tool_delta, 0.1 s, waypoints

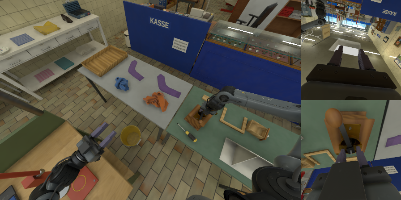R 413 704 332, 15 97 20, -80 0 60, 35. L -183 446 122, 65 -9 76, -76 0 65, 48. Base. Camera 877, 0 85 53, 100 0 0

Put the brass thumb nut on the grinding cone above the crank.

R485496479501499498509 L500500500500500499500 B500500500
